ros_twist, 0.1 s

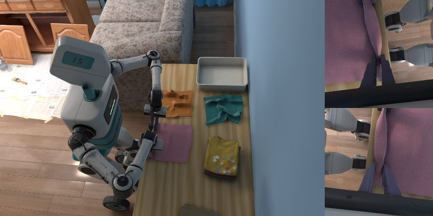R 322 -79 22, -16 22 -96, 99 -1 -16, 20. L 315 79 21, -16 -22 -96, -99 0 16, 11. Base. Camera 666 -845 1493, -17 58 -79, 98 14 -11

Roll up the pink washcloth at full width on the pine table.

right_twist: {linear: {x: 0.012, y: 0.002, z: 0.009}, angular: {x: 0.07, y: 0.38, z: 0.03}}
right_gripper: {position: 0.010}
left_twist: {linear: {x: 0.005, y: 0.001, z: 0.006}, angular: {x: 0.00, y: 0.31, z: -0.03}}
left_gripper: {position: 0.010}
cmd_vel: {linear: {x: 0.000, y: 0.000}, angular: {z: 0.00}}
